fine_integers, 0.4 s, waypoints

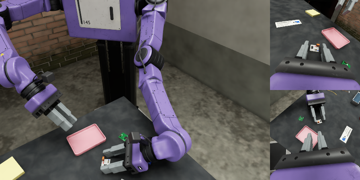R 625 62 105, 15 71 -69, 98 0 21, 21. L 674 189 18, 17 -89 -42, -98 -18 0, 44. Camera 1002 345 577, -76 -16 -63, -20 98 -1
62492,6238,10541,-17317,-18974,-9441,2100,67373,18924,1777,16866,-14027,10719,4392

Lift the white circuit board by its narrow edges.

62556,6237,10482,-17322,-18966,-9425,2100,67422,18875,1555,16855,-14022,10744,1959
